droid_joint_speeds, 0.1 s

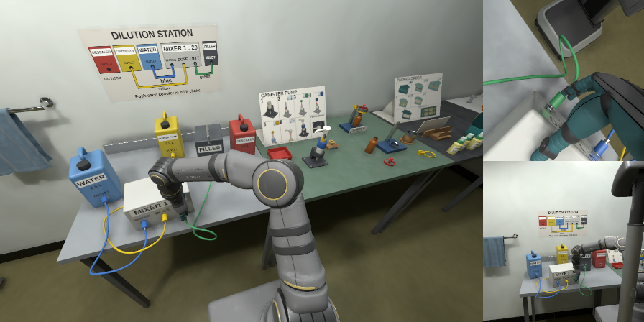R joints 11 41 60 91 138 -66 50, 482 230 96, 68 10 -72, -72 -10 -69, 81, tips 12 -15 101, 18 83 106, 4 85 105. Torso joints 497. Base. Camera 17 135 658, 73 -21 -65, -27 -96 0

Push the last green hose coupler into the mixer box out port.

[-0.01, 0.02, -0.02, 0.01, -0.02, 0.02, 0.01, 0.09, 0.005, 0.018, -0.003, 0.000, 0.000, 0.000, 0.000, 0.000, 0.000, 0.000, 0.000, 0.000, 0.00]
